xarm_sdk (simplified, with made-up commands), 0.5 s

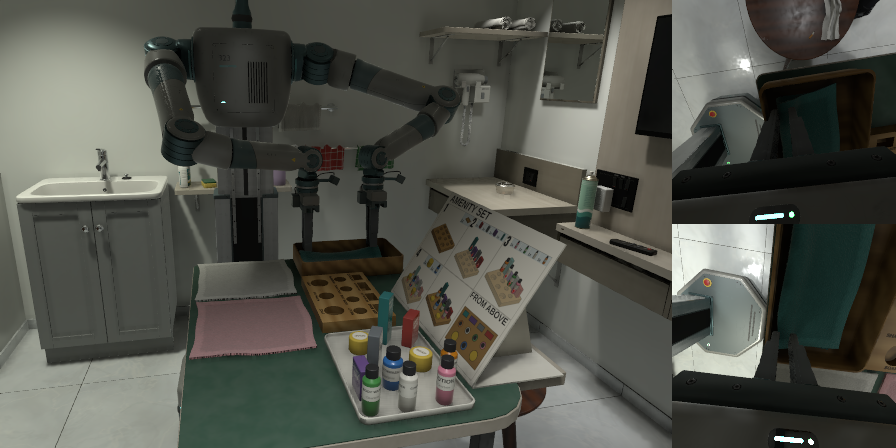R 375 167 53, 0 0 -100, 100 4 0, 16. L 368 368 54, 6 0 -100, 100 4 6, 16. Base. Camera 1737 -34 525, -94 20 -28, 20 98 2
right.set_servo_cartesian([374.6, 167.3, 53.3, 179.8, -0.2, 92.2])
right.set_gripper_position(104)
left.set_servo_cartesian([368.4, 368.0, 53.8, 176.6, 0.0, 92.3])
left.set_gripper_position(109)
base.move(0.0, 0.0, 0.0)

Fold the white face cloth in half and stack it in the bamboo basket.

right.set_servo_cartesian([388.2, 160.7, 103.1, 179.8, -0.1, 92.2])
left.set_servo_cartesian([380.1, 361.7, 103.6, 179.4, -0.1, 92.3])
